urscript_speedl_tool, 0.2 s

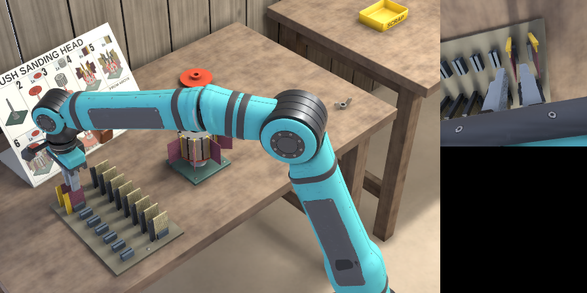R -396 1126 1182, 0 100 0, -67 0 75, 18. Camera 2025, -2 65 76, 100 3 0

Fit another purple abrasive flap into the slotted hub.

speedl(in_tool([0.001, -0.002, 0.063, 0.01, 0.00, 0.04]), a=5)
rq_move(213)
